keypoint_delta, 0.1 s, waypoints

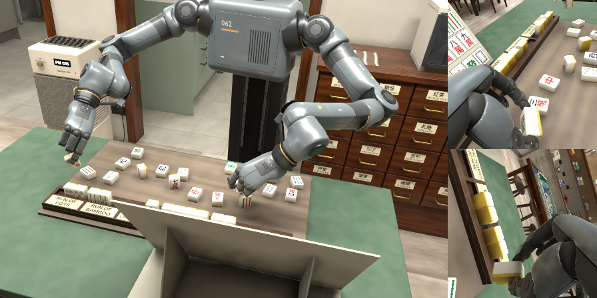R -370 563 834, -43 87 -24, 23 -14 -96, 7, tips 16 29 123, 25 61 125, 6 45 64, -13 42 57. L 77 594 776, -18 88 45, 85 -8 52, 20, tips 16 -21 123, 26 -70 125, 6 -45 63, -13 -42 57. Base. Camera 675, 3 53 85, 100 -5 0

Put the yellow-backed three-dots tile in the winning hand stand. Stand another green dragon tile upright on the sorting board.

R504504487488492498482494511t503512497i499489495m500500500r500499500 L513505489492492507517491526t504486498i499512497m500500500r500499499 B500500500
